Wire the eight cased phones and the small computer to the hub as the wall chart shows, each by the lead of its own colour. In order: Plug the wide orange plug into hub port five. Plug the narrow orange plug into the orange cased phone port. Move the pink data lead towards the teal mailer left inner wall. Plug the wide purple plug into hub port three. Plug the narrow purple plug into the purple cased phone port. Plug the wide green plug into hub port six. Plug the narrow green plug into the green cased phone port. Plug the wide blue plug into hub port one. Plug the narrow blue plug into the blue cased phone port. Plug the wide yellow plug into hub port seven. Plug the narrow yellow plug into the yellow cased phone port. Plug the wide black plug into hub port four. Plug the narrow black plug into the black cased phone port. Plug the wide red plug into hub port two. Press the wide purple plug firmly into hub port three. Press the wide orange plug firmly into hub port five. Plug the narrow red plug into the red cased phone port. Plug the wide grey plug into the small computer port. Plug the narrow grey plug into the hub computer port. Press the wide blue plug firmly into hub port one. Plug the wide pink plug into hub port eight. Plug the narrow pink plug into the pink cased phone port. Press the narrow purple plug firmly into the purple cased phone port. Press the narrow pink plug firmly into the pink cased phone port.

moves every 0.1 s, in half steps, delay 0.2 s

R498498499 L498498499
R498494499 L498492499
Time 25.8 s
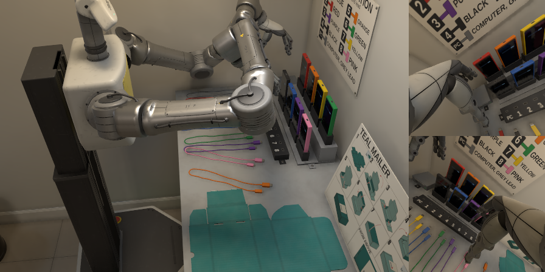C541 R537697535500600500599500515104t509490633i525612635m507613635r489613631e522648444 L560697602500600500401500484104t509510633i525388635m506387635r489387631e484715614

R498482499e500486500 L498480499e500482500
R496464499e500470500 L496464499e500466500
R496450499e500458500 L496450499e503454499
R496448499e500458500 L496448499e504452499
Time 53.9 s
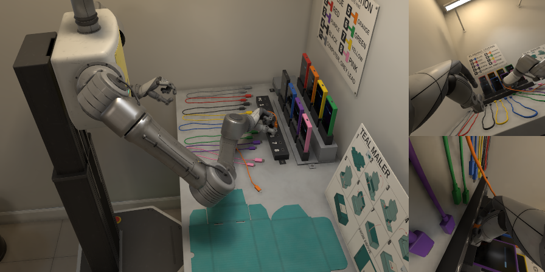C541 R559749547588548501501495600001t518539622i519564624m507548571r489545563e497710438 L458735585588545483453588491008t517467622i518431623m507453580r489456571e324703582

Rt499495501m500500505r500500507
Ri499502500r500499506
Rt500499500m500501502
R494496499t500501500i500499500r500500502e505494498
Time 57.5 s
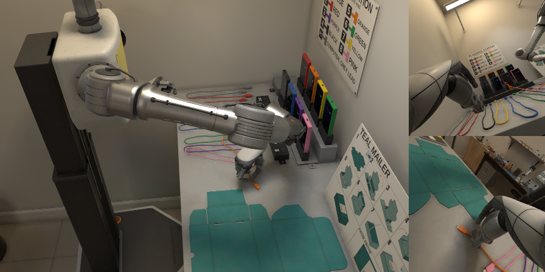C541 R528751481503600495416500446007t517534623i518568624m507547580r490543572e521656436 L458735585588545483453588491008t517467622i518431623m507453580r489456571e324703582

R514510499501508498500
R524520498500512500500
R520526497500510500500
R508526498
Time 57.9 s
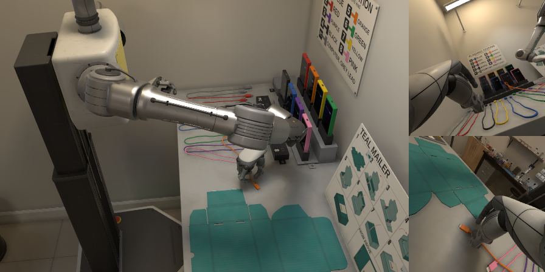C541 R531753481503600495413500450007t517534623i518568624m507547580r490543572e521658437 L458735585588545483453588491008t517467622i518431623m507453580r489456571e324703582

R499526497
R497524498
R498518499
Rt500501500i500500501
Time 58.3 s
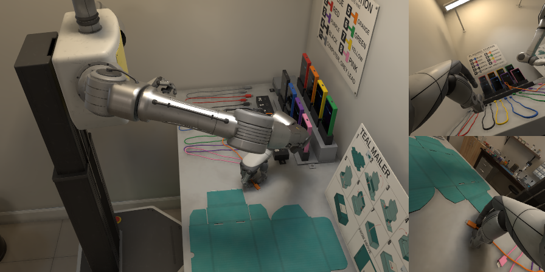C541 R532758481503600495412500452007t517534622i518567623m507547580r490543572e521661438 L458735585588545483453588491008t517467622i518431623m507453580r489456571e324703582

Rt501507499i501494499m500500498r500501498
Rt501514496i502487496m500500496r500500497
Rt502522492i504481491r500500497
Rt503529487i505476485m500500497r500500497
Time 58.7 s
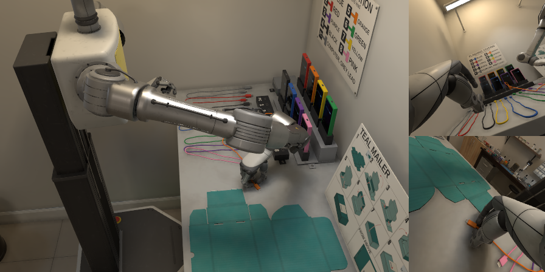C541 R532758481503600495412500452002t518537620i519564621m507547579r490544571e521661438 L458735585588545483453588491008t517467622i518431623m507453580r489456571e324703582

Rt503525489i505479487m500500497r500500497
Rt502524490m500500497r500500497
Rt503525489i505478487m500500497r500500497
Rt503526488i505478486m500500497r500500497
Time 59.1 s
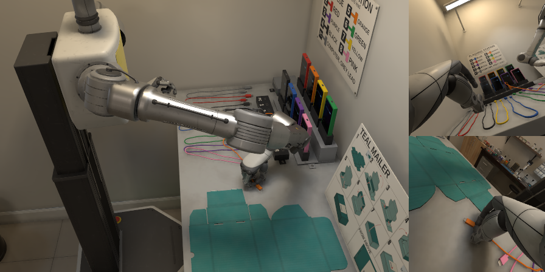C541 R533759481503600495412501452000t519543619i520558619m507547574r490543566e521661438 L458735585588545483453588491008t517467622i518431623m507453580r489456571e324703582

R496508495t503527487i505477485m500500497r500501497
R496496495t503528486i505476484m500500497
R496478495t503526487i505478485m500501497r499501498
R497446496t503526487i505477485r499501498
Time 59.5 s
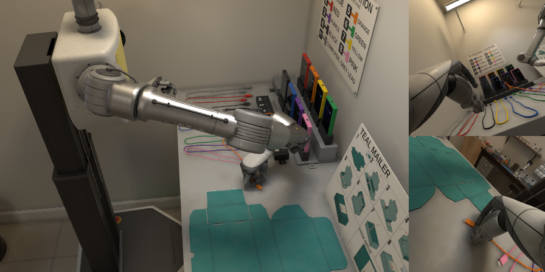C541 R533758481503600495412501452000t519544619i520558620m507547571r490544563e521661438 L458735585588545483453588491008t517467622i518431623m507453580r489456571e324703582

R497422498t503528485i505475483
R497442501t504528484i506475482r500501499
R497478501t504530483i506473480r500501500
Rt504531482i506472479
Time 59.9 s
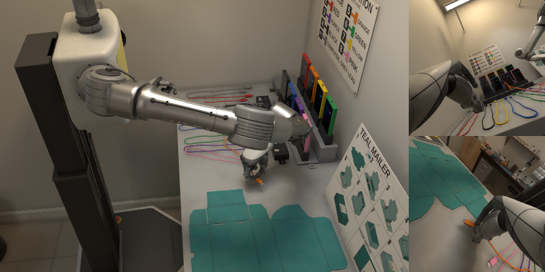C541 R532746480503600496412501452000t519545621i520558622m507548568r489545561e521653434 L458735584588545483453588491008t517467622i518431623m507453580r489456571e324703582

Rt504531481i507472478
Rt504532480i507471477
Rt504533479i507470476r500501499
R497486501504502500500t504533479
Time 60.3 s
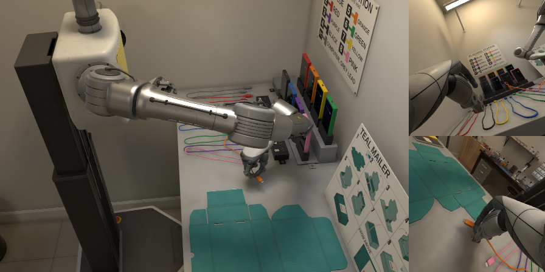C541 R533746481503600495412500452000t519545622i520558623m507548568r489546561e521653434 L458735585588545483453588491008t517467622i518431623m507453580r489456571e324703582

R496468503513506501500t504533479m500501499e494480474
R497446510524512502500t504533479e487468454
R493424517533516502500t504533479
R493410526542518503500t504533479
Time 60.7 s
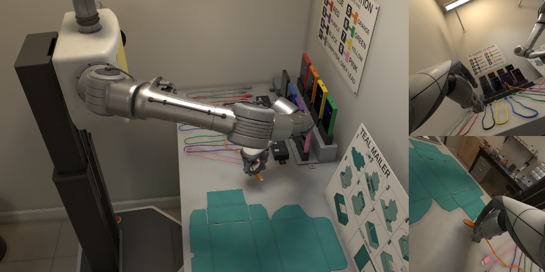C541 R532742481502600502411503455000t519545622i520558623m507549568r489547560e521651432 L458735585588545483453588491008t517467622i518431623m507453580r489456571e324703582

R491406536547520501500t504533479
R491410548548520500500t504533479
R491416557548518500500t504533479
R493420565548518500500t504533479
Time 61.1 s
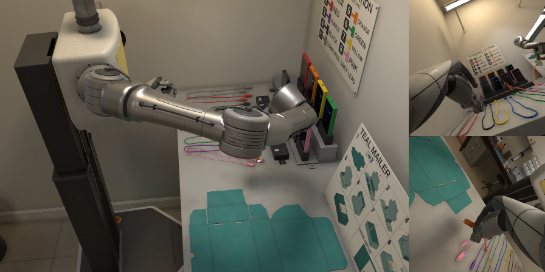C541 R531721491505594535405515472000t519545622i520558623m507549568r489547560e513644415 L458735584588545483453588491008t517467622i518431623m507453580r489456571e324703582

R497424571548520500500t504533479
R501430576549522498500t504533479
R505434581548522497500t504533479
R510440584547522499500t504533479
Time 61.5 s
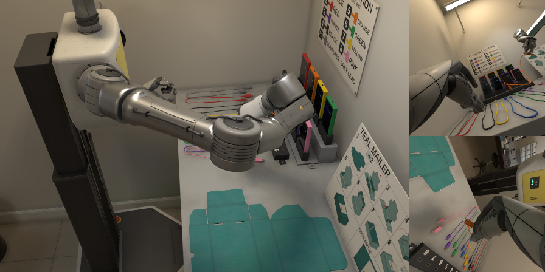C541 R531705506513577563403522492000t519545622i520559623m507549568r489547560e509645407 L458735584588545483453588491008t517467622i518431623m507453580r489456571e324703582

R516444587547524499500t504533479e497536498
R525448587545526498500t504533478
R533452589543530497500t504533478i507469475
R540458589540532497500t504533478
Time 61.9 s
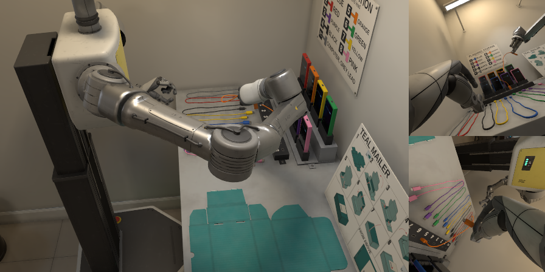C541 R535694522524557579403523513000t519545622i520559623m507549568r489547560e509650407 L458735584588545483453588491008t517467622i518431623m507453580r489456571e324703582

R547462588539534496500t504533478
R555466586538536498500t504533478
R562472581535540499500t504533478
R570478576531542497500t504533478
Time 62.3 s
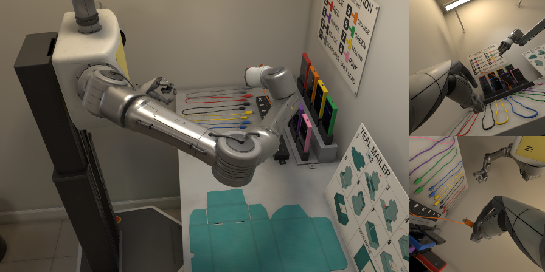C541 R545684541544534583410517540000t519545622i520559623m507549568r489547560e511660412 L458735584588545483453588491008t517467622i518431623m507453580r489456571e324703582

R575482572528544495500t504533478
R579490567525546496500t504533478
R585496561522548498500t504533478
R587504553518550496500t504533478
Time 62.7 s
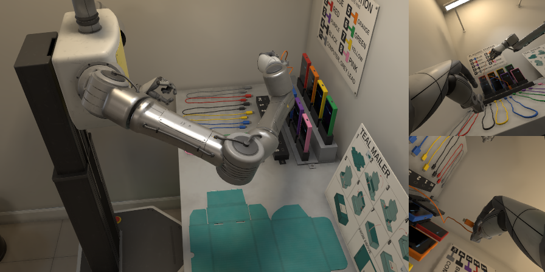C541 R562679556567516572426506567000t519545622i520559623m507549568r489547560e514671424 L458735585588545483453588491008t517467622i518431623m507453580r489456571e324703582

R588510547516552495500t504533478
R581518536512550495500t504533478
R570524526507546495500t504533478
R555526517503540495500t504533478
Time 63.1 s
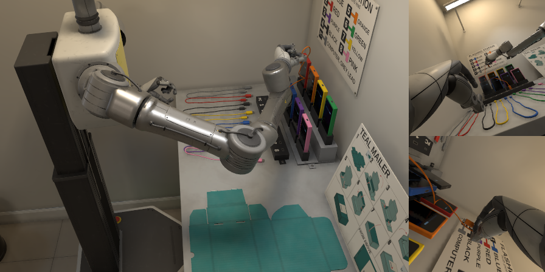C541 R582680566589508546454497589000t519545622i520559623m507549568r489547560e517678439 L458735585588545483453588491008t517467622i518431623m507453580r489456571e324703582

R538522510500532496500t504533478
R521518503499520497500t504533478
R509518500500510500500t504533478
R500514500t504533478
